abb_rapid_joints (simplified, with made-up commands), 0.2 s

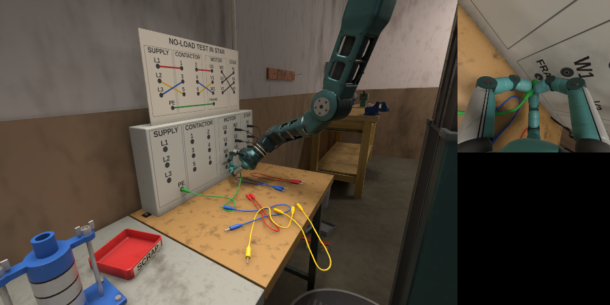R joints 24 10 59 53 -62 -3, 558 -74 57, 85 -3 -52, 22 -88 42, 7, tips 0 -13 136, 7 4 134, -12 7 136. Torso joints 787. Base. Camera 45 667 381, 55 -79 -27, -82 -57 -4
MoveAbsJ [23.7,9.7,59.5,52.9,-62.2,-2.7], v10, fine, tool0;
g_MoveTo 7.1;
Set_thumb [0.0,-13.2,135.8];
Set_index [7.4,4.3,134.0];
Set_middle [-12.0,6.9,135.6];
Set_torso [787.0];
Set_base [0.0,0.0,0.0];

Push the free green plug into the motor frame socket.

MoveAbsJ [23.4,10.8,58.1,53.0,-61.7,-2.8], v30, fine, tool0;
g_MoveTo 0.0;
Set_thumb [-1.0,5.2,119.4];
Set_index [-6.1,-2.7,124.6];
Set_middle [11.0,-9.6,108.5];
